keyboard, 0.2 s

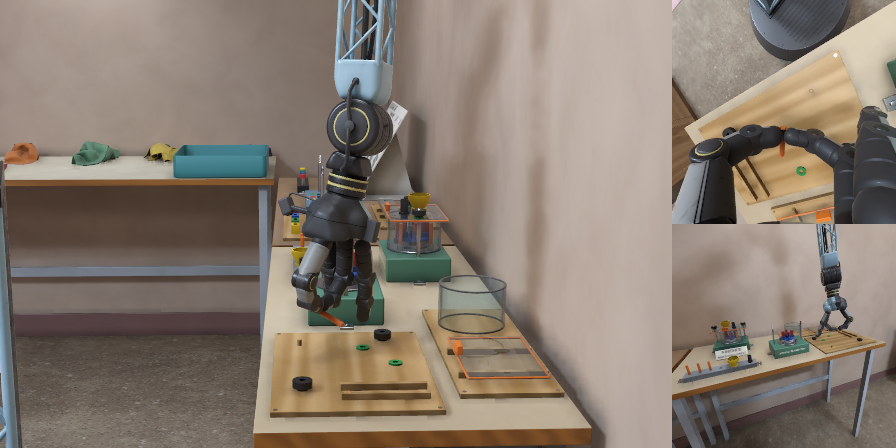R -25 409 1368, -22 97 -8, 47 18 86, 1, tips 0 -14 158, 30 106 172, 0 10 160, -30 95 176. Camera 484, 0 20 98, 100 0 0

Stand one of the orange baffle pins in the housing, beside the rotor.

> d2 r12 w6 k1 e8 j9 x1
